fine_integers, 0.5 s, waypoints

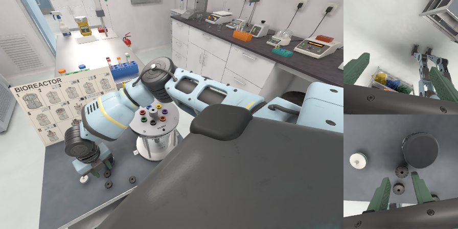R 499 -62 56, 0 0 -100, -5 -100 0, 39. L 308 411 386, 0 0 -100, 0 -100 0, 110. Base. Head -49 45. Camera 132 -61 620, 46 -53 -71, -76 -65 0
49911,-6154,5576,31372,-849,-34,3909,30813,41065,38632,31403,20,23,11000,0,0,0,-8575,7928

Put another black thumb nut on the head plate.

49898,-6468,1461,31376,-840,-24,3909,30820,41050,38608,31401,20,11,11000,10,-4,2,-8571,7928
